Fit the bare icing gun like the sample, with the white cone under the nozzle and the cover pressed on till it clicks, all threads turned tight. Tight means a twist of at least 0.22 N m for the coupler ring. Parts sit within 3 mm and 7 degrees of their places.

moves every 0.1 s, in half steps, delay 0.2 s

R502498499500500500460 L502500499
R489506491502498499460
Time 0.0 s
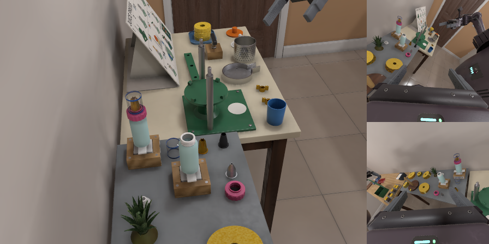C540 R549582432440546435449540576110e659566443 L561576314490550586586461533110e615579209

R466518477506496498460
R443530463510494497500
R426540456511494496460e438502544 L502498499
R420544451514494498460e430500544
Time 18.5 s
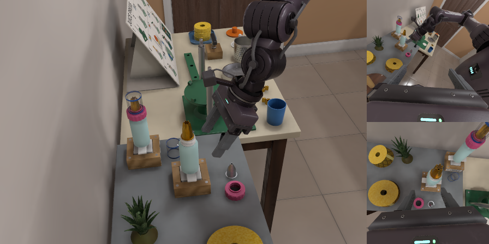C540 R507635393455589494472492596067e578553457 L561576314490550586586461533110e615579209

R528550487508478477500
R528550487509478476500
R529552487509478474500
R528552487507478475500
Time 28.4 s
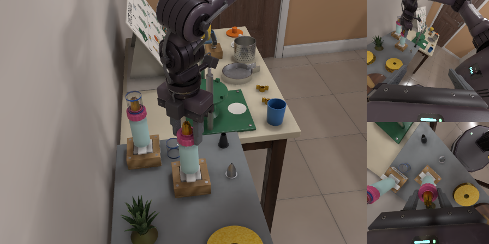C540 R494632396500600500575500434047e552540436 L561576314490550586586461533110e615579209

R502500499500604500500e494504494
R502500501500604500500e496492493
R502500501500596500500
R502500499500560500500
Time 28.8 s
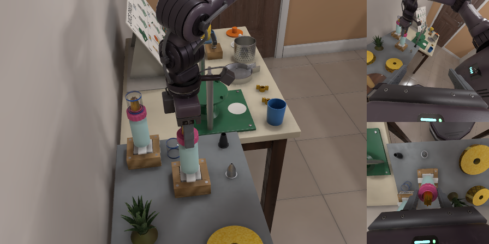C540 R494632396500600500505500400047e552541436 L561576314490550586586461533110e615579209

hold
hold
hold
R502500501500500500511
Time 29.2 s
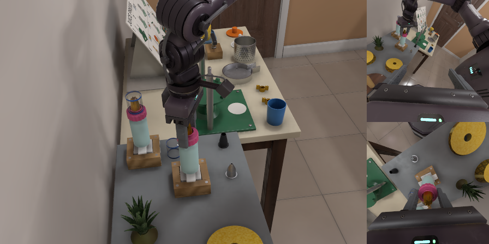C540 R494632396500600500469500405047e552541436 L561576314490550586586461533110e615579209

hold
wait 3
R502498499
R502498499500474500500
R502498499500432500500
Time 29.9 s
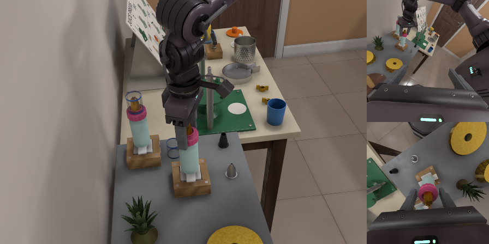C540 R494632396500600500469500405058e552541437 L561576314490550586586461533110e615579209

R502498499500402500500e495484489
R502498499500392500500
R502498499500392500500
R504498499500392500500e495486489
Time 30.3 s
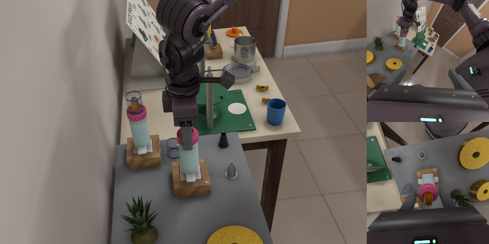C540 R494632396500600500513500401058e552539436 L561576314490550586586461533110e615579209

R504498499500392500500
R502498499500392500500e496480489
R502498501500392500500e495492491
R502498501500392500500
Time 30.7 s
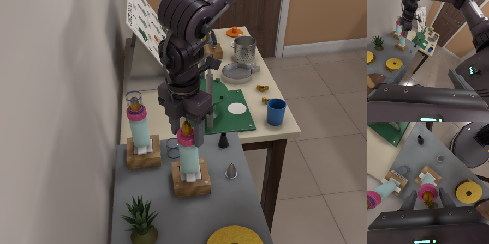C540 R494632396500600500582500443058e552536435 L561576314490550586586461533110e615579209

R502500501500394500500
R502498499500394500500e497504497
R502498499500392500500
R502500501500392500500e498504499
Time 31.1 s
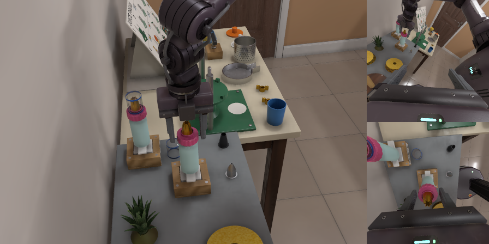C540 R494632396500600500598500521058e552534434 L561576314490550586586461533110e616579209

R502498499500392500500
R502498501500392500500e497502497
R502496499498392501500
R504498499500392500500e497502497
